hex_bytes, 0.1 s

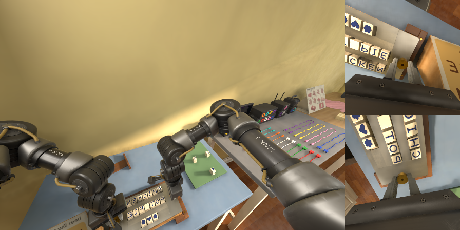R -1 599 258, 0 100 0, -35 0 94, 27. L -225 598 162, 0 100 0, -85 0 -53, 27. Base. Camera 666, 0 54 84, 100 0 0

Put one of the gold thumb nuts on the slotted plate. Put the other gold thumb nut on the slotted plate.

7FC80080F800800800FFF80480380E800800800FF6800800800
